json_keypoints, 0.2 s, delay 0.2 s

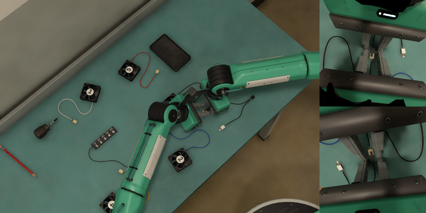R 604 97 15, 0 9 -100, 100 2 0, 21. L 603 127 23, 1 -71 -70, -100 -1 0, 21. Base. Camera 143 454 1489, 34 -13 -93, -44 -90 -4
{"right": {"points": [604.8, 87.0, 134.9, 583.5, 96.8, 15.4, 625.0, 97.6, 15.2]}, "left": {"points": [601.6, 211.7, 107.6, 582.3, 126.4, 22.9, 623.3, 126.8, 23.1]}, "base": [0.0, 0.0, 0.000]}

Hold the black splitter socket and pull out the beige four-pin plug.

{"right": {"points": [604.6, 87.1, 133.7, 583.3, 96.9, 14.2, 624.8, 97.8, 14.1]}, "left": {"points": [602.4, 208.6, 101.1, 583.0, 123.4, 16.3, 624.0, 123.7, 16.5]}, "base": [0.1, 0.0, 0.000]}
